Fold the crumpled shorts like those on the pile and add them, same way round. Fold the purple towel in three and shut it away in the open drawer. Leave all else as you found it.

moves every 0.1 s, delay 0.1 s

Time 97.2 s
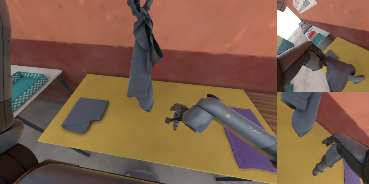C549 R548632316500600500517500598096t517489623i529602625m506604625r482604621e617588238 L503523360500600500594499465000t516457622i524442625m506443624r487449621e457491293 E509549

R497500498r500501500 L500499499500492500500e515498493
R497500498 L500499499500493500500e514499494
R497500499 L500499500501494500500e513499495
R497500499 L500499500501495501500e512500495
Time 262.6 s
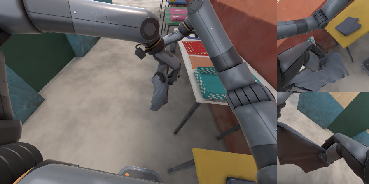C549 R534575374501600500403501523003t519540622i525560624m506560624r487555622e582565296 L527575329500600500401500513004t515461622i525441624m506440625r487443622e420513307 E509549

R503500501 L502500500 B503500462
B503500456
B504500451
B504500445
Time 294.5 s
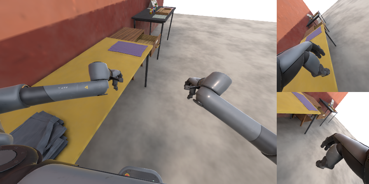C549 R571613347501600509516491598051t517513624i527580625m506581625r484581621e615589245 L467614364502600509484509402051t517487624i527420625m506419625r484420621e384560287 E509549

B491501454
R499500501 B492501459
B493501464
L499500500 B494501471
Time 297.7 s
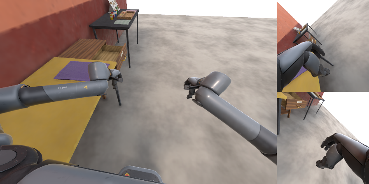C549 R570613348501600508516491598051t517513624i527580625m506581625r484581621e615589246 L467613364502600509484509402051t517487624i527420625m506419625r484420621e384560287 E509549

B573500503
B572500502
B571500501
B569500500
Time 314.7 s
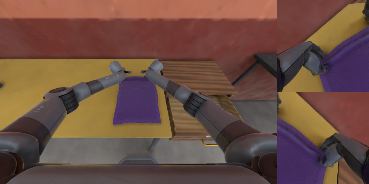C553 R523656407500600501499499600032t517524623i526573625m506572624r485573621e558591301 L467656405500600501501501400033t517477623i526427625m506428624r485428621e426585303 E500553

Rt499498501i500497500m500498501r500498500 Lt500501500i500502500m500501501r500502500
Rt500506500i500495499m500498500r501494500 L500504500t500494499i500504499m500501500r501506500
Rt501515497i499491498m500496499 Lt501487497i499507498m500503499
Rt502521495i499489497m500494498r500495500 Lt501481496i499510498m500504499
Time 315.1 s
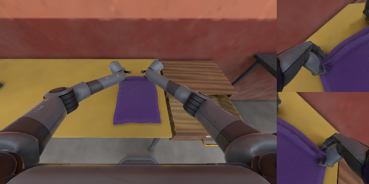C553 R523656407500600500499500600031t517523624i526570625m506572625r485569621e558591301 L467656405500600501501501400031t517476623i526429624m506429624r485431621e426585303 E500553

R501504500t502519495i499491498m500494498 Lt502482495i499510498m500505499
Rt501513496i499493498r500497500 Lt502480493i499512497m500507498r500502500
R500503500t500505499i500496500m500497500r500497500 Lt501487496i499508498m500506499r500503500
Rt500500501i500498500r500497500 L499503499t500495499i500505499m500503500r500503500
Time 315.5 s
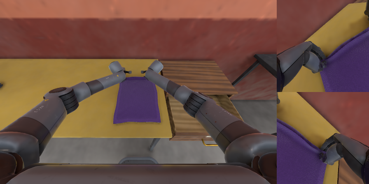C553 R523656406500600500499500600007t518540620i525562623m506566623r486565621e558591300 L467657405500600501501501400005t518458619i525438623m506435623r486434621e426585303 E500553

Rt500497502i500499501m500499501r500497500 Lt500500501i500503500m500502501r500503500
R501504500t500496501r500497500 L500504500t499503501i500502500r500503500
Rt499495502i500499500m500499500 Lt499504502i500501500r500503500
Rt499495502r500498500 Lt499505502m500501500
Rt499495502i500501500 Lt499504502i500499501m500500501
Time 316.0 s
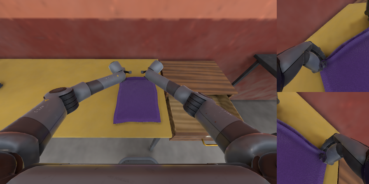C553 R523656407500600501499499600008t518538621i525562624m506565624r486560621e558591301 L467657405500600501501501400008t518462621i525438623m506436624r486439621e426585303 E500553

Rt499494502r500501500 Lt500505502r500499500
Rt499493503i500500501m500498501r500503500 Lt499506502m500501501r500498500
Rt500496501m500500501r500499500 Lt500501500r500501500
Rt500504499i500496499m500498499 Lt500494498i500503499m500502499r500503500
Rt501508498i499493498m500496498r500497500 Lt501491498i500505499m500502499
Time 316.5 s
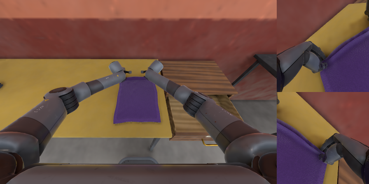C553 R523656407500600501499499600010t517537622i525563625m506564625r486560621e558591301 L467657405500600501501501400011t517465622i525438624m506437624r486439621e426585303 E500553

R501504500t501508498 Lt501490497i500505498m500503499
Rt502514495i499490497m500495499 L499504500t502483494i499510497m500505499
Rt502520492i499487495m500493498r500499500 Lt503478491i499513496m500507498
Rt503521490i499486494m500493497 Lt503478490i499513495
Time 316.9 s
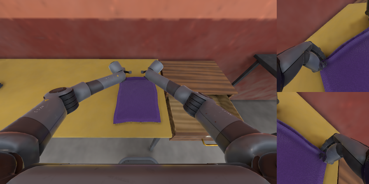C553 R523656407500600500499500600004t518540621i525560624m506562624r486558621e558591301 L467657405500600501501501400005t517460621i525440624m506438624r486442621e426585303 E500553

R501504500t503522490i499486494m500493497r500499500 Lt503478490i499514495m500508497r500501500
Ri499485494r500499500 Lr500502500
Lt503478490
Rm500492497r500499500
R501505500
Lm500509497
hold
R501504501 Li499515494
Lt503477489
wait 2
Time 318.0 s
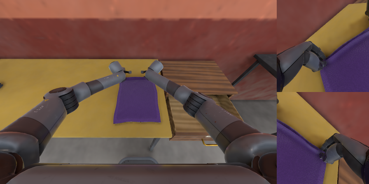C553 R523656407500600501499499600003t518541621i525560624m506562624r487557621e558591301 L467657405500600501501501400004t517459622i525440624m506438624r487444621e426585303 E500553

R501503500500500500500 L499503499
R501501499501500500500 L499501499
R501498499 L499499499500500501500r500501500
R501496499501500500500 L499496498501500501500
R501494498502500500500 L499494498502500500500
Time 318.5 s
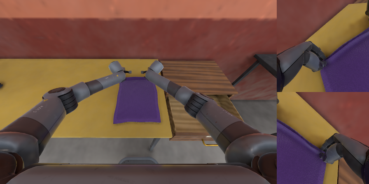C553 R523656406500600501499499600003t518541621i525560624m506562624r487557621e560592299 L467656405500600501501501400003t517459622i525440624m506438624r487444621e425585302 E500553

R501493497503500500500 L499492497502500500500
R501491496503500500500 L499491497502500500500
R502491496502500500500 L499490497502500500500
R502491496503500500500 L500490496503500500500
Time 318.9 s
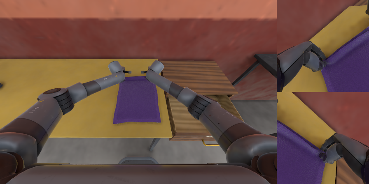C553 R524653405500600505499495600003t518542621i525560624m506562624r487557621e564593298 L467653404500600504501504400003t517459622i525440624m506439624r487444621e421585301 E500553

R501491495504499500500 L499490495504500500500
R501490493505499500500 L499490493504500500500
R501489492505500500500 L499488492505500501500
R501489490505500500500 L500488490506500500500
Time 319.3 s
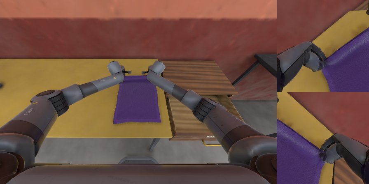C553 R524648403500599511499489599003t518542621i525561624m506562624r487557621e569595295 L467649402500600510501510400003t517459622i525440624m506438624r487444621e416585299 E500553

R501489490506500500500 L500489489506500500500
R501490489506500500500 L500490490505500500500
R501491489505500500500 L500491489505500500500
R500492489505500500500 L500492489506500500500
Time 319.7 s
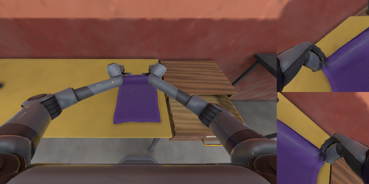C553 R524643399500598519499481598003t518542621i525561624m506562624r487557621e575598290 L467644398500598518501518402003t517459621i525440624m506438624r487444621e411586295 E500553

R500493488506500500500 L500493488506500500500e488501492
R501494487507500500500 L500493488506500500500
R501494487507500500500 L500494486507500500500
R501494486507500500500 L500494486507500500500
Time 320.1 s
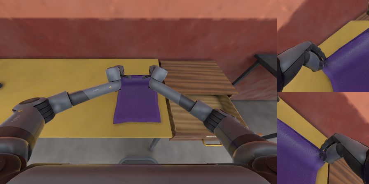C553 R524640394500596528499472596003t518542621i525561624m506562624r487557621e579601285 L467640393499596527501527404003t517458621i525440624m506438624r487444621e405587291 E500553

R501495486507500500500e511506486 L500495485507500500500t503478490
R501497486507500501500e510506486 L500496486507500500500
R501499486507500500500e508507485 L501498486507500500500
R501500486506500500500 L501500487506500501500i499516494m500510496
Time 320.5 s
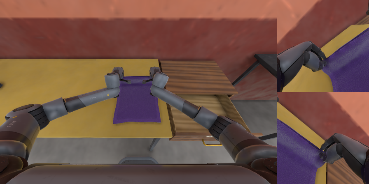C553 R525637389500593538499462593002t518543621i525561624m506562625r487557621e584604279 L468638387500593537501537407003t517458621i525439624m506438625r487444621e401590286 E500553

R500502486506500500500 L500502486506500501500
R500504487506500500500 L500504486506500500500
R501506487506500500500m500491496 L500506487505500500500i499517494
R501507486505500501500 L500507487505500500500
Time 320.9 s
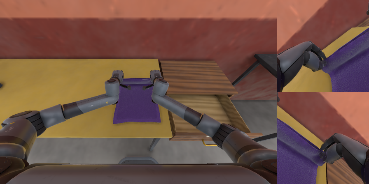C553 R525638383500589546499454589002t518543621i525561624m506562625r487557621e586608272 L468638381499589546500546411003t517458621i525439625m506438625r487444621e399593281 E500553

R501508487505499501500 L501508487506500500500t503478490r500501500
R501509488506500500500 L500509488506500500500e498506491
R501510488506500500500 L500509488505500500500i499518493m500511496
R500509488504500500500 L500509489504500500500
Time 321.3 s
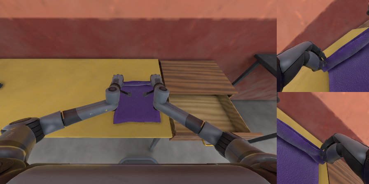C553 R525641378500584554499446584002t518543621i525561625m506563625r487557621e587611265 L468641376499585553500553415003t517457621i525439625m506438625r487445621e398596276 E500553

R500508489503500500500 L501509489503500500500t503478489
R500508490 L500509490502500500500r500501500
R501509491502500500500 L500509491502500500500
R501508493502500500500 L500508492
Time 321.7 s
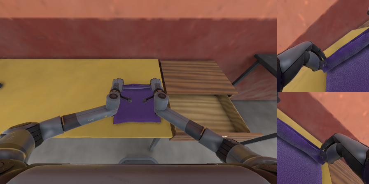C553 R525645373500582557499443582002t518543620i525562625m506563625r487557621e587613260 L468645372499582557500557418003t517457621i525439625m506438626r487445621e397598273 E500553

R501508493502500500500 L500508493501500500500
R500507494 L500507494502500500500
R500507494501500500500 L500506494
R500507495501500500500 L500506495501500500500
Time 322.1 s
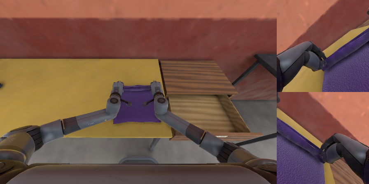C553 R525648370500580560499440580002t518543620i525562625m506563625r487557621e587614257 L468648368499581559500559419003t517457621i525439625m506438626r487446621e398600270 E500553

R500506496502499500500 L500506496501500500500
R501504497 L500505497
R501504497 L500503497501500500500
L500502498
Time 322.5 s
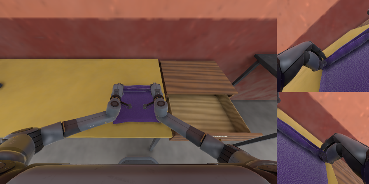C553 R525651368499579561499439579002t518543620i525562625m506563625r487557621e587615255 L468651367499580560500560420003t517457621i525439625m506438626r487446621e398601269 E500553

hold
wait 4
R501500500
hold
hold
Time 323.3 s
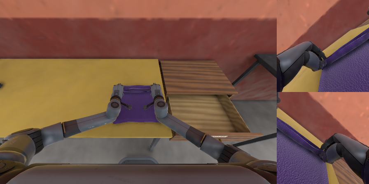C553 R525651368499579561499439579002t518543620i525562625m506563625r487557621e587615255 L468651366499579561500561421003t517457621i525439625m506438626r487446621e398602269 E500553

hold
R501499500t502518492 L500499500t502483493i499515495m500509496
Ri499484494m500491496 Lt502486494i499513495
R500499499501501500500t501512496i499487496m500493497r500501500 L499499500t501491496i499511496m500507497r500498500
R500499499t500498501i500495499m500497499r500504500 L499499499t500502500i500505498m500504498r500495500
R500499499t499489503i500500499m500500499r499506500 L499499499501500499500t500510502i500499500m500500499r499492500
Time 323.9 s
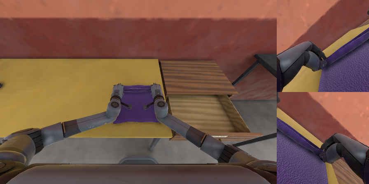C553 R526651368500579562499438579002t518543621i525562625m506563625r487557621e587615255 L468651366499579561500561421003t517458622i525439625m506438626r487446621e398602269 E500553

R500498499t499488503 L500499499t500510502i500499500m500500499e498497502
R500499499500500501500t499486502i500504500m500504500r499506500 L500499499t499513502i501494500m500495500r499493500e498497502
R500499499t500493501i500503501m500502501r500503500 Lt500505501i500497500m500498500r500498500
R499499498t500494500i501506501m500505501r500505500 L500499499t500506500i501494500m500494500r499494500
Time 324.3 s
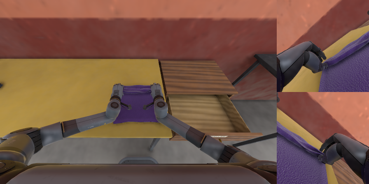C553 R526651367500579562500438579015t517531624i525563624m506563624r486563621e587615254 L468651366500579561501561421015t517469624i525438625m506437624r486437621e397601269 E500553

R499499498t500499499i500502500m500501500r500502500 L500499498t500500499i500498500m500498500r500498500
R499500498499500500500t500496500i500505500m500505500r500505500 L500500497499500500500t500504500i500495500m500495500r500495500
R499500497498500500500t500499500i500501500m500501500r500501500 L500500497498500500500t500502500i500498500m500498500r500498500
R500500496498500500500t500496500i500505500m500505500r500505500e503498501 L500500496498500500500t500505500i500495500m500495500r500495500
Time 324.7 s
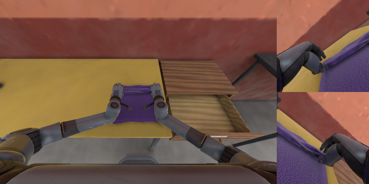C553 R525651367499579561500439579025t517526624i525567625m506567625r486568621e587615254 L468650365500579561501561421024t517473623i525433625m506433625r486433621e397601269 E500553

R500499495498500500500t500499500i500501500m500502500r500502500 L500500495498500500500t500502500i500498500m500498500r500498500
R500499494498500500500t500495500i500505500m500505500r500505500 L500500494498500500500t500505500i500496500m500496500r500495500
R500500493497500500500t500498500i500501500m500501500r500501500 L500499494497500500500t500502500i500498500m500498500r500498500
R500500494497500500500t500495500i500505500m500504500r500504500 L500499493t500505500i500496500m500496500r500496500
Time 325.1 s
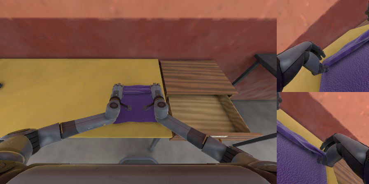C553 R525650364499581559500441581032t517523624i526571625m506571625r485572621e588614253 L468651363500581558501558419032t517477624i526429625m506429625r485428621e396600268 E500553

R500499494498500499500t500499500i500501500m500501500r500501500 L500500493498500500500t500502500i500498500m500498500r500499500
R500500493497501500500t500497500i500503500m500503500r500503500 L500500493496500500500t500503500i500497500m500497500r500497500
R500500493496500500500i500501500 L500499493495500500500t500502500
R500500493495500500500t500497500i500502500m500502500r500502500 L500500493496500500500t500502500
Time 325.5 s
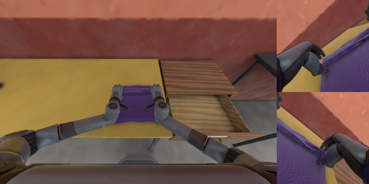C553 R525650361500583555500445583038t517519624i526574625m506574625r485575621e589614252 L468650360500584555501555416039t517481624i526425625m506425625r485425621e395600267 E500553

R500500492495500500500 L500500493496500500500t500502500i500499500m500499500r500499500
R500499492495500500500m500501500r500501500 L500499492495500500500r500499500
R500499491495500500500t500499500i500501500m500501500r500501500 L500499491495500500500i500499500m500499500r500499500
R500500491495500500500r500501500 L500500491495500500500
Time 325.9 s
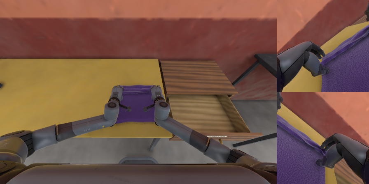C553 R525650358499587549500451587043t517517624i526576625m506576625r485576621e590614251 L468650357500587549501549413043t517483624i526424625m506423625r485423621e393599266 E500553

R499500490496500500500t500499500i500501500m500501500r500501500 L500500490495500500500t500501500i500499500m500499500r500499500
R499499490496500499500r500501500 L500499490496500500500
R500499490495500499500 L499500490496500500500
R500500494 L500500494
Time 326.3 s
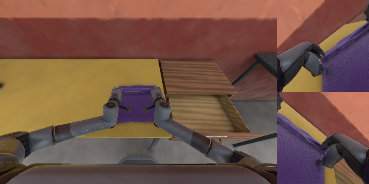C553 R525650354500590543500457590044t516516624i526577625m506577625r485578621e591614249 L468650352500590543501543410045t517484624i526423625m506422625r485422621e392598264 E500553

hold
hold
Le499497503
hold
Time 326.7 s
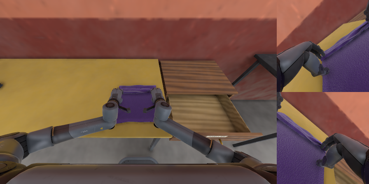C553 R525651352500591541499459591045t516516624i526577625m506578625r485578621e592613249 L468650351500591541501541409045t516484624i526423625m506422625r485422621e391598264 E500553

hold
R500497501499500500500 L500497501498500500500m500501500
R500494503498500500500t500502500i500499500m500499500r500498500e502497508 L501494504497500500500t500499500m500501500r500502500
R500491506496500500500m500498500 L501492507496500500500t501495500i500503500
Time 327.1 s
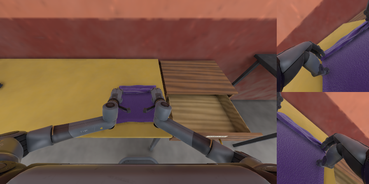C553 R525650352500592540500460592045t516516624i526577625m506578625r485578621e592613250 L468650351500592540501540408045t516484624i526423625m506422625r485422621e391597265 E500553

R499490507495500500500t500503500i500497500m500497500r500497500 L502491508496500500500t500498500i500502500m500502500r500502500
R498489509495500500500t501505499i500497499m500498499 L502489510495500500500t500495500i500503500r500502500
R498488510494500500500t500502500i500497500m500497500r500498500 L503488511494501500500t501488498i499507499m500505499r500504500
R499490512493500500500t500504500i500497500m500498500r500497500 L503490513493501500500t500499500i500501500m500501500
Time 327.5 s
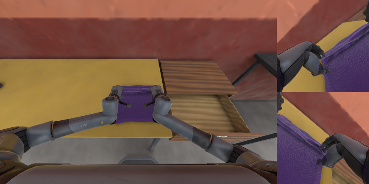C553 R524646355500594534499466594039t517519624i526575625m506575625r485575621e592612255 L469646354500594534501534406040t517481624i526425625m506424625r485424621e392595269 E500553

R499492513492500500500t501510498i500494499m500496499r500496500 L503492515492500500500t500493499i500505500m500503500r500504500
R498496515492500500500t500503500i500497500m500497500 L503495516492500500500t499502501i500501501
R498498516492500500500t500506499i500496499m500497499r500496500 L503498517492500500500t500498500i500502500m500501500r500503500
R498499518492501500500t499498501i500500501m500499501r500498500 L503500519492500500500t501490498i499507498m500504499
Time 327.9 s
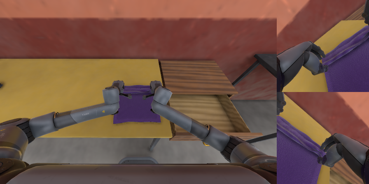C553 R524643360499597523499476597027t517526623i526569624m506571624r485571621e590610263 L470643360500597523500523403029t517474623i526430625m506428624r485429621e394592275 E500553

R498500520492501499500t500501500i500499500m500499500r500497500e491492524 L503501520492500500500t500498500i500504499m500505500r500503500e511493520
R497501522492500499500t501510498i500494499m500496499 L503501521492500500500i500502500e512492520
R497501522492500500500t500503500i500496500m500495500r500496500 L504501521492500500500t500501500m500499500r500504500e514494519
R498502520492500500500t500503500i500498500m500499500 L504502519492500500500t501488497i500506499m500502499e514495517
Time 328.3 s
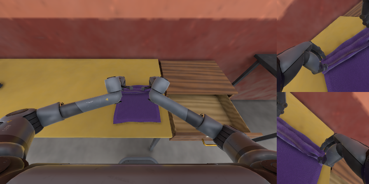C553 R523643368500599511500489599023t517528623i525567624m506569624r486568621e585607273 L471644368500599511500511401021t517471623i525434624m506432624r486432621e399590283 E500553

R498502517493500500500t501508498i500495499m500497499r500496500 L503502517493500500500t500498500i500503500m500504500r500503500e513495516
R499502515493500500500t500499501i500498500m500497500r500498500 L501502515493500500500m500504501r500502500
R499504512493500500500t500503500i500498500m500498500r500498500 L501504512493500500500t499504502i500500501m500503501r500502500
R500507508495500500500t499495502i500502501m500500501 L501507508495500500500t500497500i500502500m500500499
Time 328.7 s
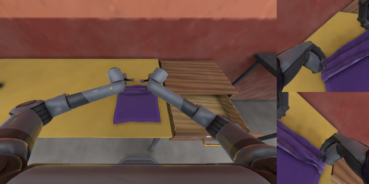C553 R522644376500600500500500600011t518535622i525562624m506565624r486564621e580604282 L473645375500600499500499400015t517467622i525437624m506435624r486436621e405587290 E500553

R500510505497500500500t500499500i500501500r500499500 L500510505497500500500t501489497i500506498m500502498r500501500
R500512504498500500500t500506498i500496499m500498499 L500511504498500500500t500499500i500501500m500501500r500501500
R500512503498500500500t499500500i500501500m500499500r500499500 L500512503498500500500t500498500i500501500m500502501
R501511501498500500500t500504500i500499500m500499500 L500511502t499506502i500498501
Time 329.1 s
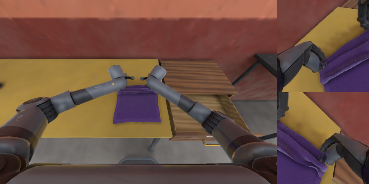C553 R522648378500600493500507600013t517534623i525562624m506564624r486563621e577603285 L473648378500600493500493400007t517462622i525441623m506437623r486437621e408588293 E500553

R500508501t500496502i500501501 L500509501499500500500
R500505500t500501500i500499500 L500505500t500504501
Rt500497500m500499500
Rt500498500
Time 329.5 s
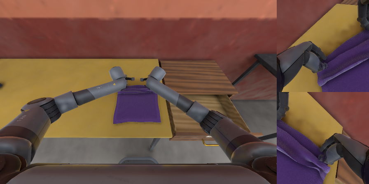C553 R522652379500600491500509600012t517534623i525562624m506563624r486562621e576603285 L473652379500600491500491400012t516467623i525439624m506438624r486438621e410589293 E500553

hold
Ri500500501
Rt500501500i500501500r500497500
R500501500t500505499i500498500m500499500r500496500 L500501499
R500502500t501508498i500497499m500498500r500496500 L500502499
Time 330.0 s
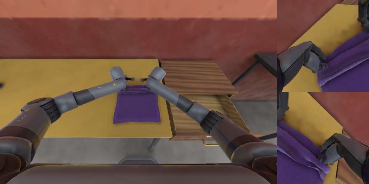C553 R522652379500600492500508600012t517533623i525562624m506562624r486560621e576603285 L473652379500600491500491400013t517468624i525439624m506438624r486438621e410589293 E500553

R500502499t501506498 L500503500
R500502499t500495501i500502500m500500501r500504500 L500502500
R500502500i500503501m500501500 L500502500
R500502500m500501500 L500502500
